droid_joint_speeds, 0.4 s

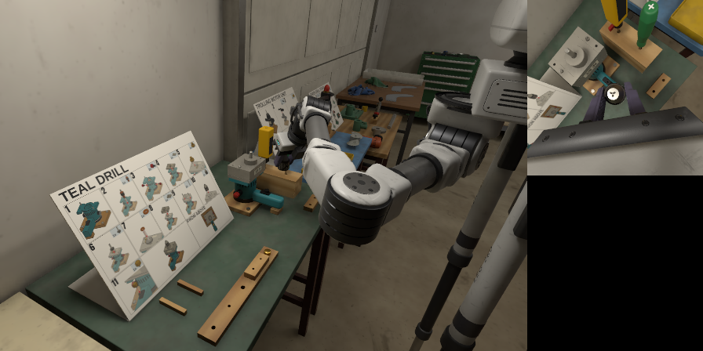R joints -75 88 84 139 103 68 -31, 652 -36 188, 44 -31 -84, -58 -81 0, 33. Torso joints 668. Base. Camera 302 756 593, 41 -78 -47, -87 -49 5

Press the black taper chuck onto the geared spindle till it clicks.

[0.41, 0.24, -0.19, -0.48, 0.01, 0.22, -0.56, 1.00, 0.000, 0.000, 0.000, 0.000]
